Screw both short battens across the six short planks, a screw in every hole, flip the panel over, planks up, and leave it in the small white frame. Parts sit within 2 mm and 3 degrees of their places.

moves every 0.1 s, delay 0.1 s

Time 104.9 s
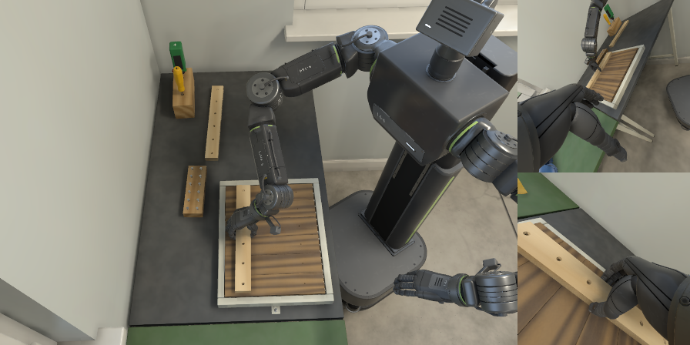C557 R484791383501600492400501495039t513514604i517565605m503565605r489565602l477561592e501721459 L590746327500600500588500453080t513510603i518411604m503410605r489410602l476412586e680709335

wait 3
R500498502
R500496502e499494497
R500496502500499500500e498490497
R501496501500498500500e498488496
R501499501e498489496
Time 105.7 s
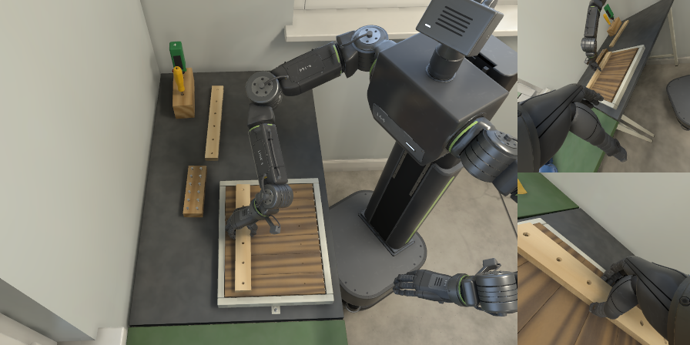C557 R484791383501600492400501495039t512514604i517565605m503565605r489565602l477561592e500719459 L589746327500600500588500453080t513510603i518411604m503410605r489410602l476412586e680709335

R501502501e499492496
hold
hold
hold
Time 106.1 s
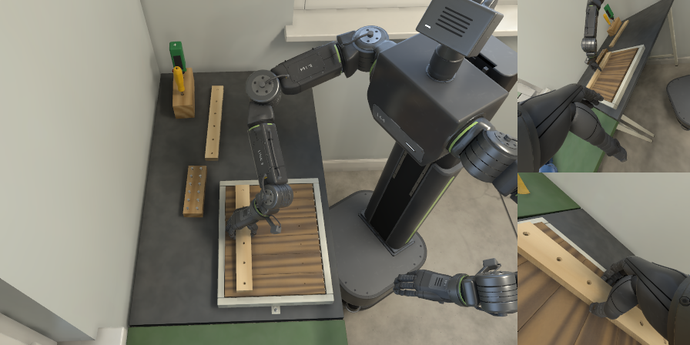C557 R484791383501600492400501494039t512514604i517565605m503565605r489565602l477561592e500717458 L590746327500600500588500453080t513510603i518411604m503410605r489410602l476412586e680710335

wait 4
R500500501t500513498i500494499m500496499r500498500
Rt501500500i500499500m500499500r500499500
Rt500499500i500501500m500501500r500501500l500501500
Rt500499500i500502500m500502500r500502500l500502500
Rt500499500i500502500m500503500r500503500l500503500
Rt500498500i500503500m500503500r500503500l500504500
Rt500492500i500507500m500507500r500507500l500512500
Rt500494500i500505500m500504500
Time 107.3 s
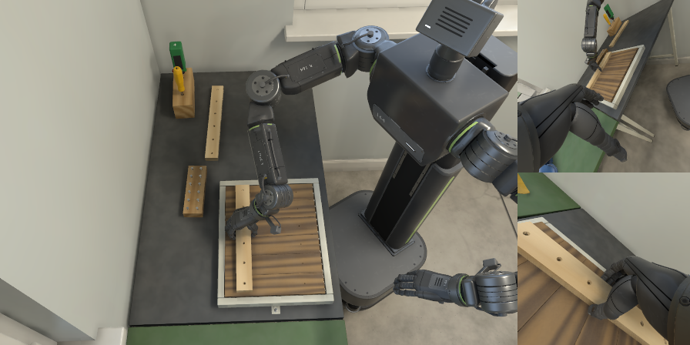C557 R484791383501600492400501494045t512511605i517568605m503569605r489568602l477565592e500717457 L590746327500600500588500453080t513510603i518411604m503410605r489410602l476412586e680710335

hold
Ri501500500r500501500l500501500
R500493502
R500482502e497483498
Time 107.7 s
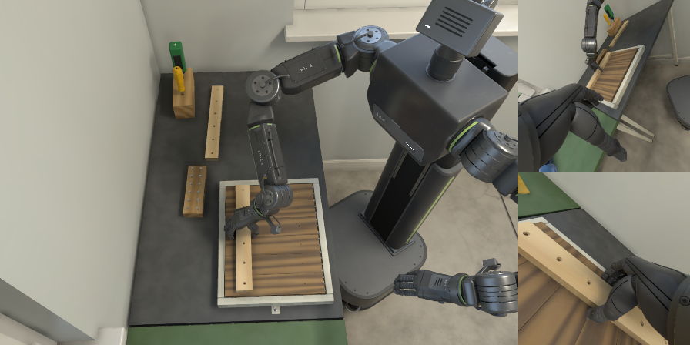C557 R484791383501600492400501494056t512505605i518573605m503573605r489574602l477575592e500716458 L590746327500600500588500453080t513510603i518411604m503410605r489410602l476412586e680710335

R498471510t500501500e493467504
R495466526e489455518
R491470544e487460537
R487480559500501500500e488472552
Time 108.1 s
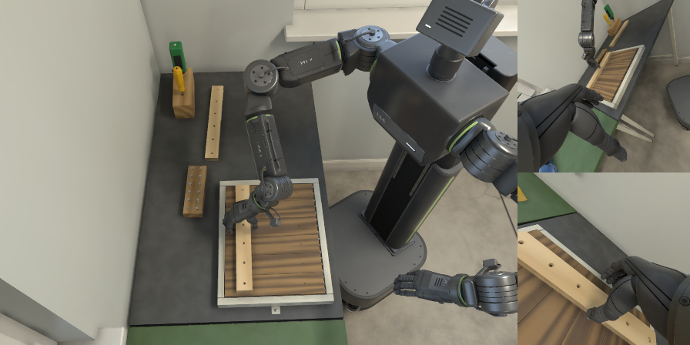C557 R483783386501600492400500494055t512505605i518573605m503573605r489574602l477575592e498709459 L590746327500600500588500453080t513510603i518411604m503410605r489410602l476412586e680709335

R485490567e492484561 Le499499499
R484495571500502500500e496491564
R484498572 Le499495499
R484500573500502500500
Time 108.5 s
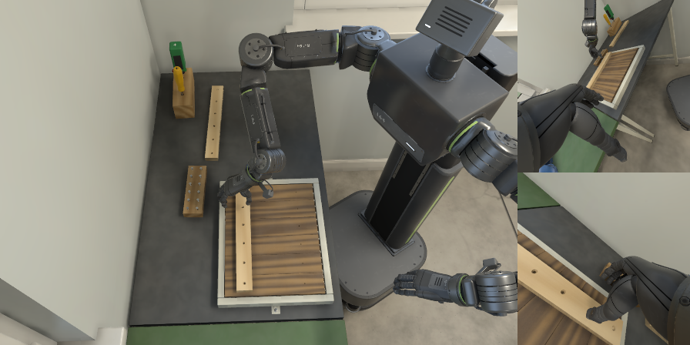C557 R479779406501600492400500495055t512506605i518573605m503573605r489574602l477575592e495702476 L589746328500600500588500453080t513510603i518411604m503410605r489410602l476412586e680710335

R484501573
R484499572500502500500
R484499572
R485500572500502500500
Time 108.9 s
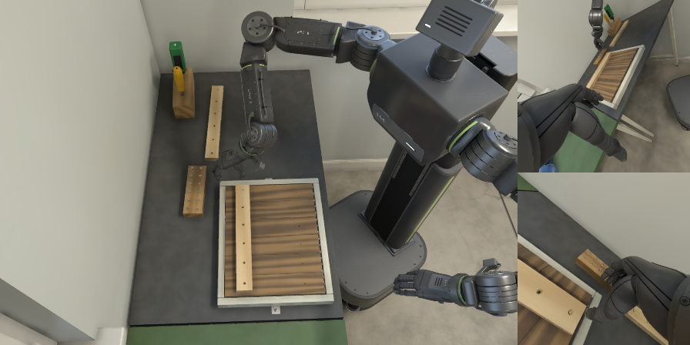C557 R473779429500600491400500497055t512506605i518573605m503573605r489574602l477575592e497701499 L589746328500600500588500453080t513510603i518411604m503410605r489410602l476412586e680709335

R485500572
R484500572500502500500
R484500572
R484500572
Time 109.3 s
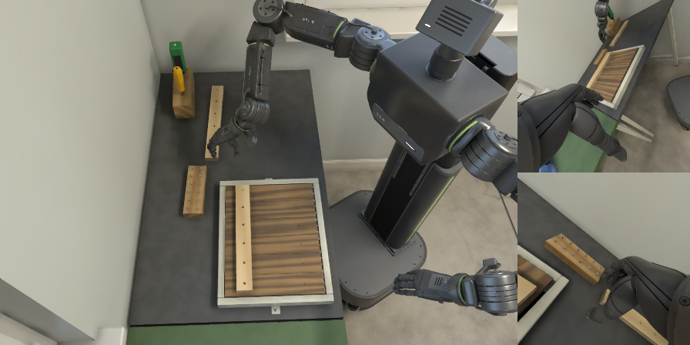C557 R468780451501600491400500498055t512506605i518573605m503573605r489574602l477575592e506701519 L589746328500600500588500453080t513510603i518411604m503410605r489410602l476412586e680709334

R484500572500502501500
R484500572
R484501571
R484504571500502500500
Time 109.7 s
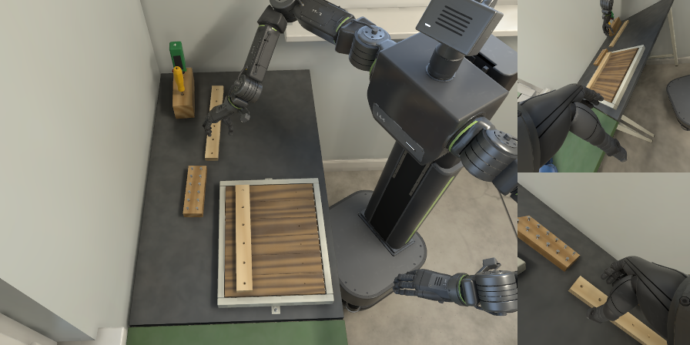C557 R463780473500600491400500500055t512506605i518573605m503573605r489574602l477575592e518702535 L589746328500600500588500453080t513510603i518411604m503410605r489410602l476412586e680709334

R485510569
R486519565
R489525555
R492527541
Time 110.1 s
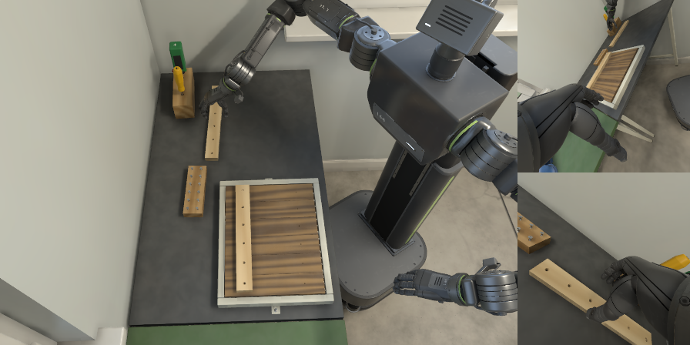C557 R457785496500600491400500501055t512506605i518573605m503573605r489574602l477575592e529703544 L589746328500600500588500453080t513510603i518411604m503410605r489410602l476412586e680709334

R495522526
hold
R500506506
hold
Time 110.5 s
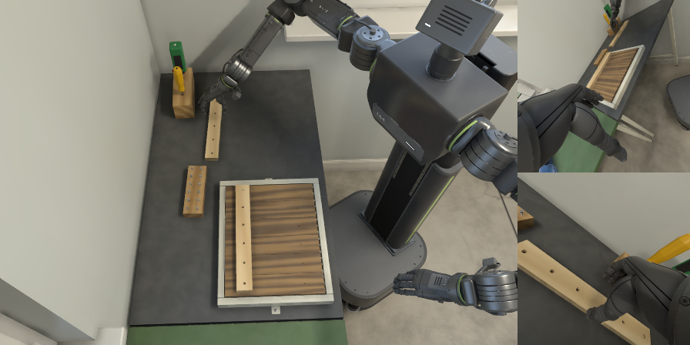C557 R456790502500600491400500501055t512506605i518573605m503573605r489574602l477575592e529703543 L589746328500600500588500453080t513510603i518411604m503410605r489410602l476412586e680709334

R501500501
hold
hold
R500511498
R500522497
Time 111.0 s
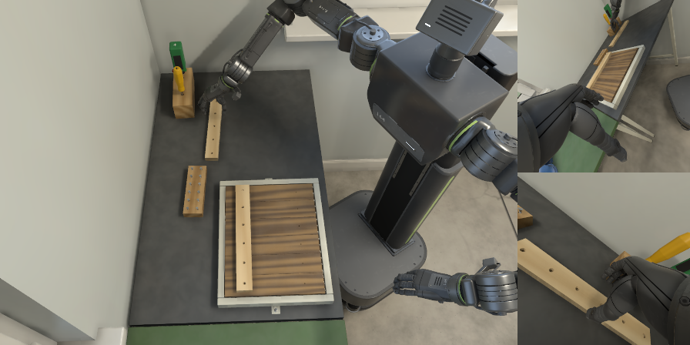C557 R456790503500600491400500501055t512506605i518573605m503573605r489574602l477575592e529703543 L589746328500600500588500453080t513510603i518411604m503410605r489410602l476412586e680709334

R500529496
R501528496
R501520497
hold
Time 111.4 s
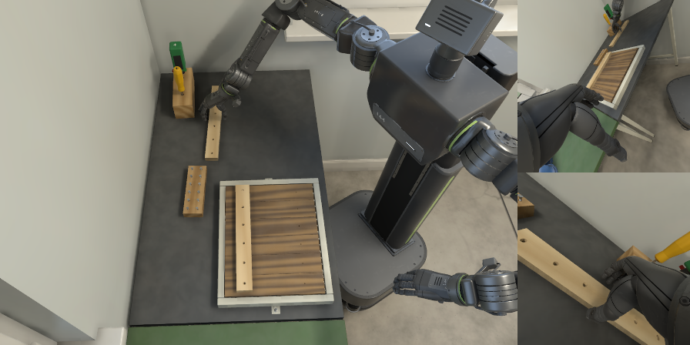C557 R456799501500600491400500501055t512506605i518573605m503573605r489574602l477575592e524704540 L589746328500600500588500453080t513510603i518411604m503410605r489410602l476412586e680709334

hold
hold
hold
hold
Rt500505500i500494500m501494500r500495500l500495500
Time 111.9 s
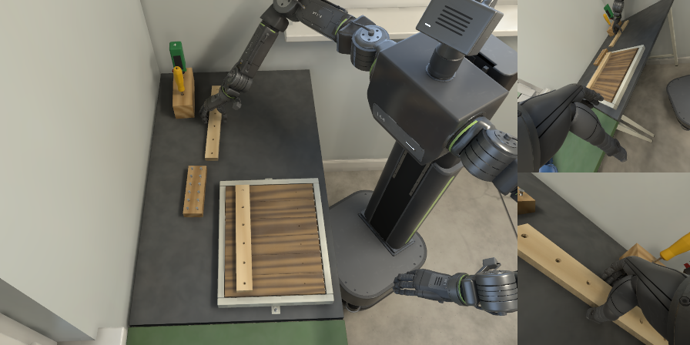C557 R456801501500600491400500501055t512506605i518573605m503573605r489574602l477575592e522705538 L589746328500600500588500453080t513510603i518411604m503410605r489410602l476412586e680709334

Rt500511500i500488500m501489500r500489500l500489500
Rt500511500m500489500r500488500l499490500
Rt500505500i500498500m500500499r500495500l499496500
Rt501513498i499497499m500500499r500498499
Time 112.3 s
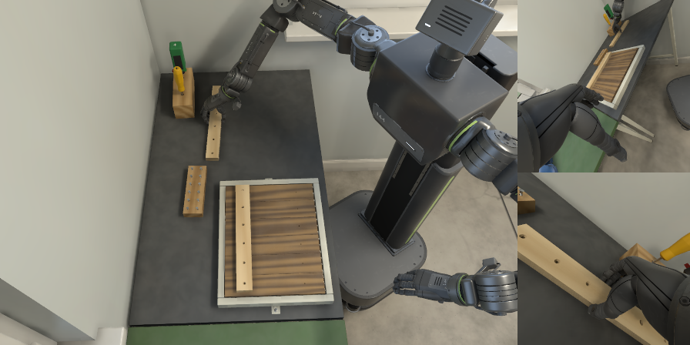C557 R456801501500600491400500501041t512511605i518564606m503564606r489564603l477564592e522705538 L589746328500600500588500453080t513510603i518411604m503410605r489410602l476412586e680709334

Rt502523495i499492499m500498499r501498499
Rt502523495i500490498m500496499r501496499
Rt501524494i500485497m500491498r501496499l500498500
R501492501l500496500
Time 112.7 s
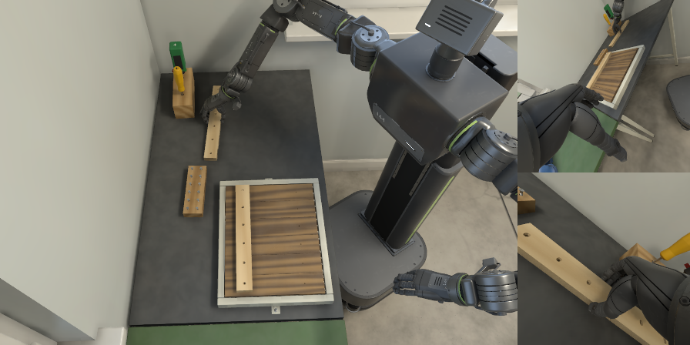C557 R456801501500600491400500501039t513514604i518566605m503566605r489566602l477565592e522705538 L589746328500600500588500453080t513510603i518411604m503410605r489410602l476412586e680709334

R501479501
R502461498m500492499
R504445492r500497500
R509442479
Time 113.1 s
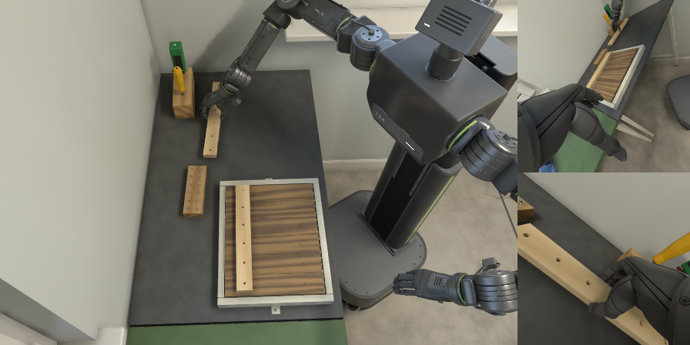C557 R456794501500600491400500501039t513514605i518565605m503565605r490565602l477561592e525704540 L589746328500600500588500453080t513510603i518411604m503410605r489410602l476412586e680709334

R515452460
R520469444500499500500
R523484432
R525493428500499500500
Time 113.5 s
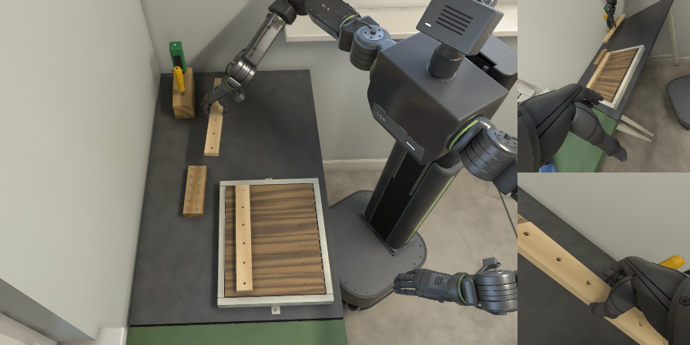C557 R460780489500600491400500501039t513514605i518565605m503565605r489565602l477561592e529703544 L589746328500600500588500453080t513510603i518411604m503410605r489410602l476412586e680709334

R527497427
R529498427500499500500
R531499428
R533498428e460505455
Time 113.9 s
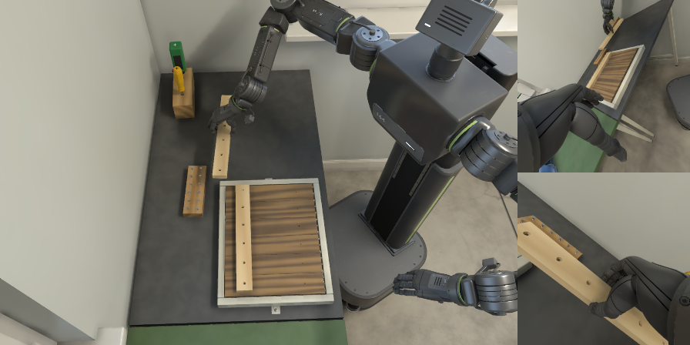C557 R468779466500600492400500500039t513514605i518565605m503565605r489565602l477561592e519703536 L589746328500600500588500453080t513510603i518411604m503410605r489410602l476412586e680709334

R535499429500499500500e460505448
R537499431t499524494e462506442
R540499432499498500500e466507440
R542499434e469505433
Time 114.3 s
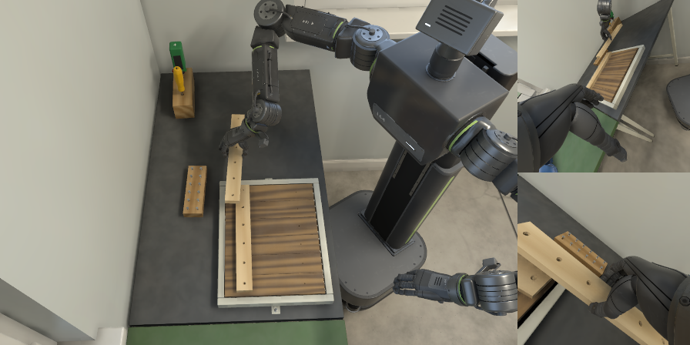C557 R478779444500600492400500500039t513514605i518565605m503565605r489565602l477561592e507705520 L589746328500600500588500453080t513510603i518411604m503410605r489410602l476412586e680709334

R544499434e471497424
R546499436e474481410
R547499438500499500500e481470399
R549499440e492463394
